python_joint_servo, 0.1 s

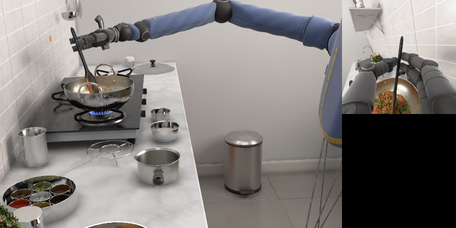R joints 104 16 -111 66 16 19 -143, 1083 240 362, 36 93 -1, 89 -35 -29, 0, tips 0 -13 176, 15 11 178, -15 10 178. Torso joints 529. Base. Camera 362 1850 658, 21 -92 -32, -98 -21 -4
arm.servo_j([1.821, 0.281, -1.934, 1.158, 0.280, 0.325, -2.500])
arm.gripper.move(0.000)
arm.move_thumb(0.000, -0.013, 0.176)
arm.move_index(0.015, 0.011, 0.178)
arm.move_middle(-0.015, 0.010, 0.178)
torso.move(0.529)
base.move(0.000, 0.000, 0.000)

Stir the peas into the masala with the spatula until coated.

arm.servo_j([1.849, 0.284, -1.972, 1.143, 0.312, 0.336, -2.597])
arm.move_thumb(0.000, 0.015, 0.161)
arm.move_index(0.015, -0.012, 0.166)
arm.move_middle(-0.015, -0.015, 0.164)
